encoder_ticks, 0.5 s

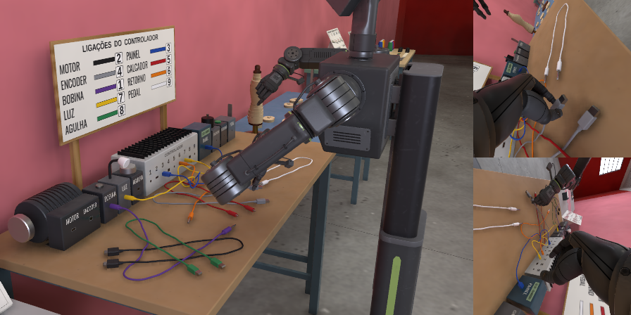R joints 82 94 -83 109 129 -55 -105, 452 -370 242, 57 5 -82, -9 100 0, 18, tips 12 18 105, 13 60 105, 6 37 62, -9 34 55, -18 33 49. L joints 48 25 -90 123 17 -69 30, 354 -60 44, 25 9 -97, -41 91 -2, 5, tips 13 -26 104, 13 -48 106, 6 -38 53, -9 -36 47, -18 -35 43. Torso joints 780. Base. Camera -156 1332 652, 36 -87 -33, -92 -39 2
2976,3115,1105,3283,3514,1418,848,18,12,18,105,13,60,105,6,37,62,-9,34,55,-18,33,49,2598,2328,1029,3444,2243,1261,2384,5,13,-26,104,13,-48,106,6,-38,53,-9,-36,47,-18,-35,43,780,0,0,2048

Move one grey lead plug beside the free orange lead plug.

2976,3115,1105,3282,3514,1418,847,17,13,18,105,13,60,105,6,37,62,-9,34,55,-18,33,49,2735,2503,965,3453,2529,1545,2051,0,15,-47,96,18,-27,96,6,-38,52,-9,-35,47,-18,-36,43,780,0,0,2048
